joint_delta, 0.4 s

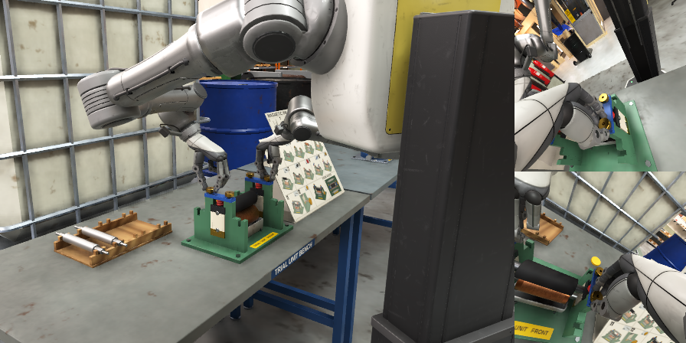R joints 35 25 -53 107 16 -78 50, 613 -38 180, -1 1 -100, 95 31 -1, 16, tips 16 33 134, 26 65 135, 7 66 135, -11 43 65. L joints 52 46 -57 92 104 -81 -81, 570 167 179, 1 0 -100, 63 78 0, 15, tips 16 -35 134, 25 -69 136, 5 -64 134, -11 -43 66. Torso joints 876. Base. Camera -534 568 539, 87 -43 -26, -44 -90 2

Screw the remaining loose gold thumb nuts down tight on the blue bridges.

R489386513436329299738484t506543478i496478491m499481490r500501496 L559433452427500324242485t505459479i496527488m500515492r500499496 B500500500
